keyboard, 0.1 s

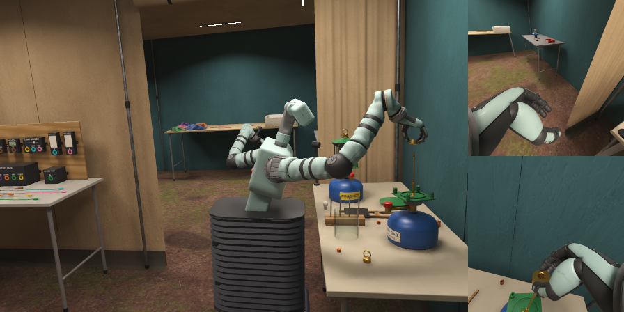R 661 233 1345, 20 90 39, 89 0 -45, 23, tips 12 21 104, 18 54 105, 3 58 105. L 202 411 2362, 60 74 -31, -25 -20 -95, 30, tips 13 -18 104, 18 -61 105, 3 -60 105. Base. Camera 638, -1 18 98, 100 7 0

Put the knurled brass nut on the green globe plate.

R> f9 s2 x15
